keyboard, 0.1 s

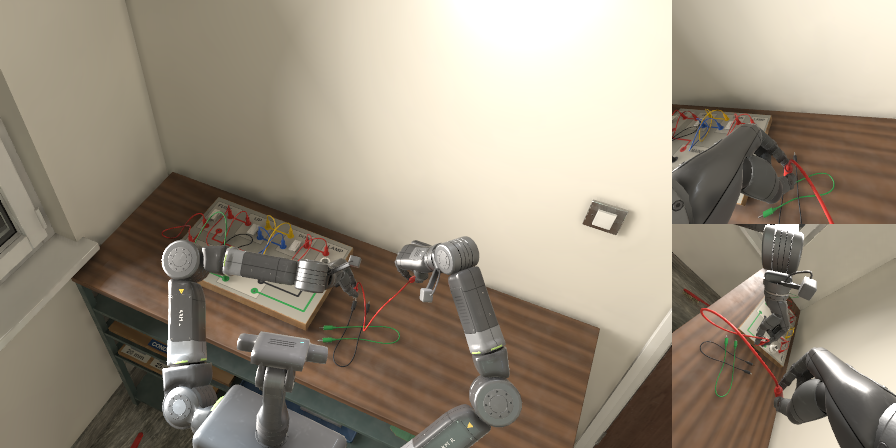R 204 1191 925, 16 96 23, -84 1 54, 1, tips 13 35 125, 17 58 126, 6 44 65, -10 42 58, -22 41 52. L 68 1305 973, 50 87 -7, 3 -10 -100, 2, tips 15 -33 124, 16 -56 125, 6 -45 63, -10 -43 56, -22 -42 51. Base. Camera 2364, 1 74 68, 100 -2 0

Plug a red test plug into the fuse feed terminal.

R> d1 f5 w3 k3 e3 j2 x1 L> a3 r5 w8 q2 x2 index 0 0 -1
